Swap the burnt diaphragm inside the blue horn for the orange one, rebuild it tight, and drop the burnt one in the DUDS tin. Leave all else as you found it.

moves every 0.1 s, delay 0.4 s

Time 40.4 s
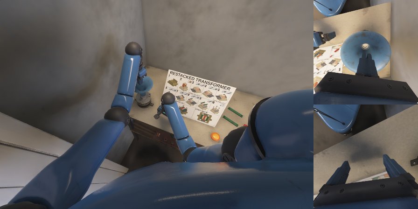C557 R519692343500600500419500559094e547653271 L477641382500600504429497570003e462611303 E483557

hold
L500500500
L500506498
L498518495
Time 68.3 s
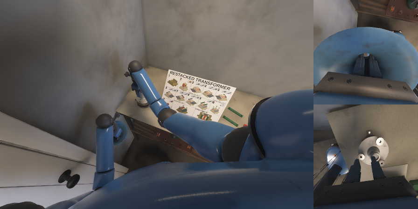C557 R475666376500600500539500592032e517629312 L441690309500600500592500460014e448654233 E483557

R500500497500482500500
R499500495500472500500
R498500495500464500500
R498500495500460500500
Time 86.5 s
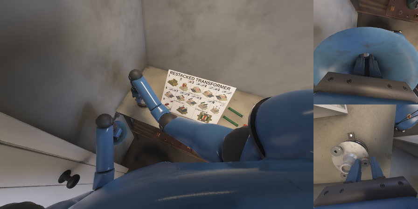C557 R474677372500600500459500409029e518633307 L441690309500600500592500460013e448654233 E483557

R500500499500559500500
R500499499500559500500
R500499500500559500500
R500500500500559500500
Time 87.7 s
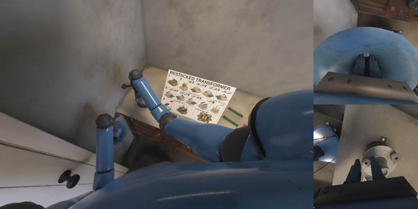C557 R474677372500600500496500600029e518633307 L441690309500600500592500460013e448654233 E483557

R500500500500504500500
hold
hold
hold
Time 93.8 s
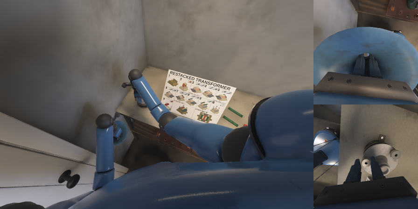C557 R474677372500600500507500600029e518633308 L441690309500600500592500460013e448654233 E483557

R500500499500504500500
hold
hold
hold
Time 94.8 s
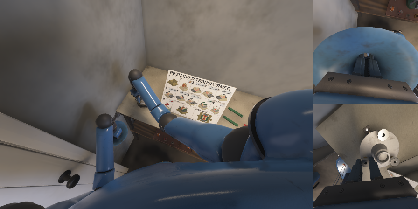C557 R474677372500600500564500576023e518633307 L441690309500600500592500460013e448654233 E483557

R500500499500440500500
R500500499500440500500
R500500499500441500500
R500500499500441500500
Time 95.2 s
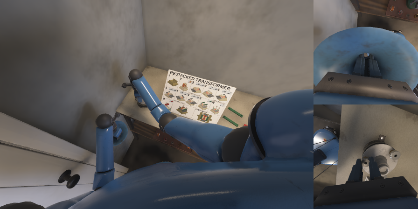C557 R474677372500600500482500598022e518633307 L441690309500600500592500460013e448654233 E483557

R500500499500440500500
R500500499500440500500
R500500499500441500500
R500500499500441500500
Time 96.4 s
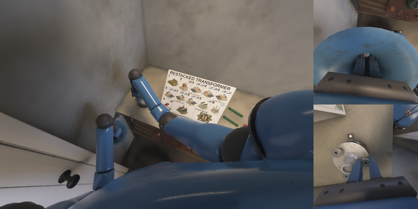C557 R474677372500600500473500404022e518633308 L441690309500600500592500460013e448654233 E483557

R500498500500440500500
R500498500500440501500
R500498500500441500500
R501498500500441500500
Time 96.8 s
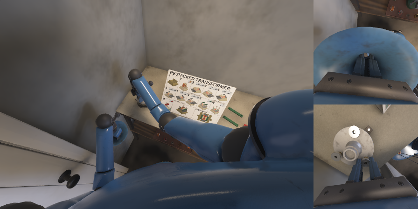C557 R474677372500600500559500419022e518633308 L441690309500600500592500460013e448654233 E483557

R500497500500444500500
R500498500500465500500
hold
hold
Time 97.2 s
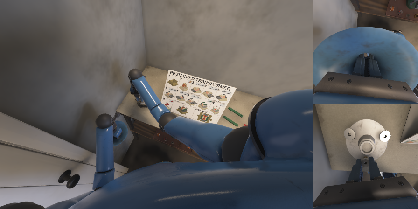C557 R474676372500600500600500496022e518632308 L441690309500600500592500460013e448654233 E483557

R500500499500500501500
hold
hold
R500484500
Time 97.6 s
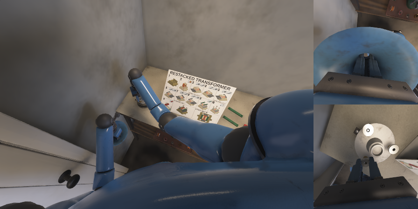C557 R474676372501600500593500537022e518632308 L441690309500600500592500460013e448654233 E483557

R501470501501502500500
R505471504502514501500
R510480508502528502500
R515488513501540502500
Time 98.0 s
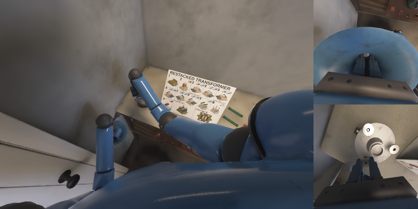C557 R474675372500600499593500537022e518633308 L441690309500600500592500460013e448654233 E483557

R519494515500549502500
R520497516499553502500
R520497516499554501500
R520497515499554500500
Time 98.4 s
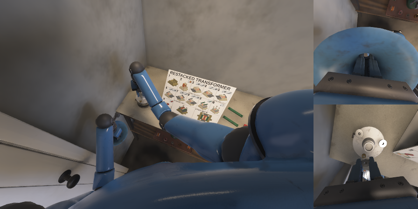C557 R477664375498600503600502509022e519632309 L441690309500600500592500460013e448654233 E483557

R520497514498554500500
R520497515497554500500
R521497515497554500500
R521497515499554500500
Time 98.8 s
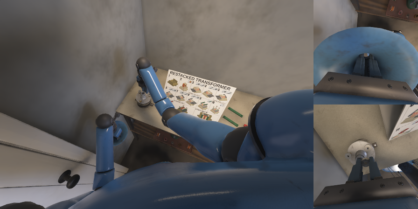C557 R485663382498600503576503435022e522630313 L441690309500600500592500460013e448654233 E483557

R520496515500554500500
R519497515500554500500
R518498514500552500500
R516504512500543500500
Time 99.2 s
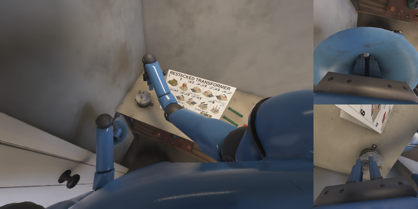C557 R494662388500600500504500400022e525627318 L441690309500600500592500460013e448654233 E483557

R512512509500531500500
R506523504500517500500
R501532501
R500537499
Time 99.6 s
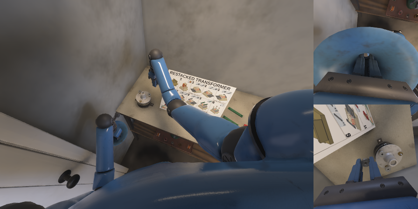C557 R502661395500600500432500427022e528625322 L441690309500600500592500460013e448654233 E483557

R500537499
R500536500
R500536500
R500534500
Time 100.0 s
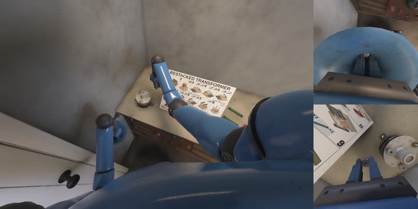C557 R505673397500600500418500443022e530625322 L441690309500600500592500460013e448654233 E483557

R500530500
R500522500
R500514499
R500507500
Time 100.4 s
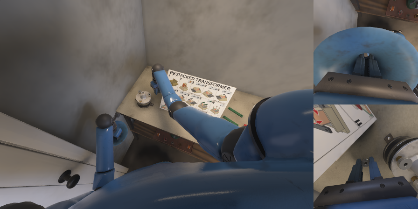C557 R505689397500600500418500443022e530626321 L441690309500600500592500460013e448654233 E483557

R500503500500500500514
R500501500
hold
hold
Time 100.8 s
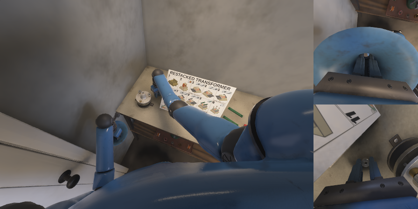C557 R505698397500600500418500443022e530626322 L441690309500600500592500460013e448654233 E483557

hold
hold
hold
hold
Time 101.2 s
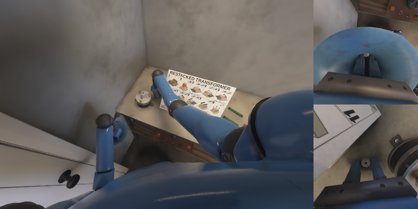C557 R505699397500600500418500443036e530625322 L441690309500600500592500460013e448654233 E483557

R500489500
R500477500
R500470500
R500468499
R500467499
R500467499
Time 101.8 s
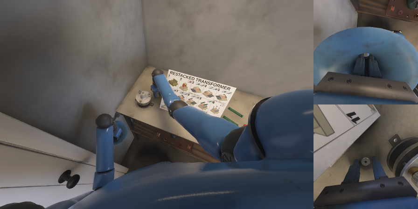C557 R505695397500600500418500443036e530626322 L441690309500600500592500460013e448654233 E483557

R500467500
R500467500
R500467500
R500467499500503500497
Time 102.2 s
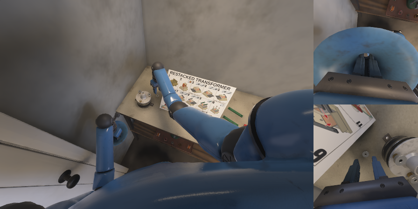C557 R505681397500600500418500443036e530627321 L441690309500600500592500460013e448654233 E483557

R497474497500515500500
R492483494499529500500
R489493491499542500500
R488500490500551500500
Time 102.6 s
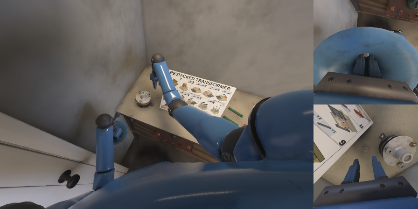C557 R505667397500600500418500443036e530625322 L441690309500600500592500460013e448654233 E483557

R487504489500555500500
R486505489500556500500
R486506489500556500500
R487506488500556500500
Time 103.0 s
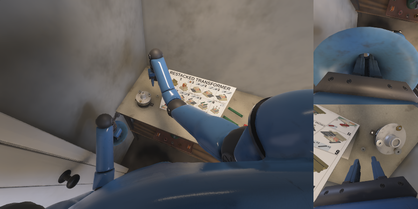C557 R501661394500600500401500490033e528624322 L441690309500600500592500460013e448654233 E483557

R487506489500555500500
R487507490500553501500
R489512491500543501500
R493517493500531500500
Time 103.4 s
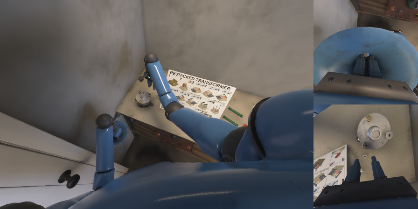C557 R495663389500600500426500567033e526627319 L441690309500600500592500460013e448654233 E483557

R497521496500517500500
R499522499
R500518500
R500511500
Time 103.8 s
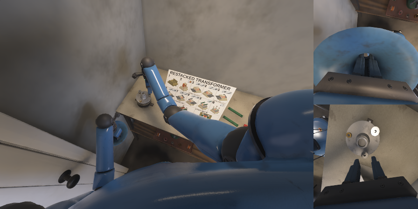C557 R490668385500600500487500599033e524629316 L441690309500600500592500460013e448654233 E483557

R500506500
R500503500500500500467
R500502500
hold
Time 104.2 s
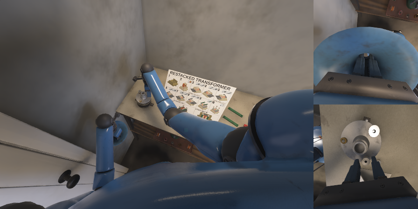C557 R489676384500600500497500600033e524631314 L441690309500600500592500460013e448654233 E483557

hold
hold
hold
hold
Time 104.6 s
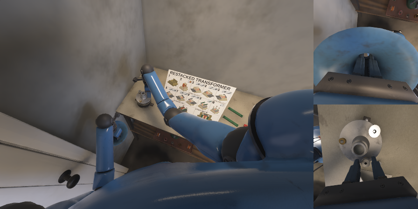C557 R489678385500600500497500600033e524631314 L441690309500600500592500460013e448654233 E483557

hold
R500499500500475500500
R501499500500450500500
R501499500501441500500
R500499500501441500500
R500499500500441500500
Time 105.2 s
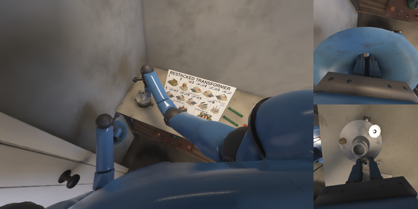C557 R489678384500600500497500600022e524631314 L441690309500600500592500460013e448654233 E483557

R500499500500440500500
R500499500500440500500
R500499500500441500500
R500499500500441500500
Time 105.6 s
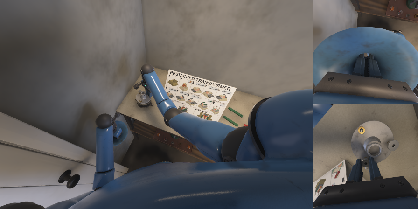C557 R490678384500600500426500567022e525631313 L441690309500600500592500460013e448654233 E483557

R500499500500441500500
R500499500500441500500
R500499500500441500500
R500499500500441500500
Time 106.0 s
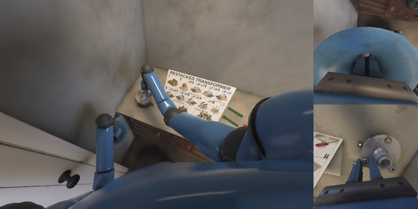C557 R489678384500600500401500484022e524631314 L441690309500600500592500460013e448654233 E483557

R500499500500440500500
R500499500500440500500
R500499500500441500500
R500499500500441500500
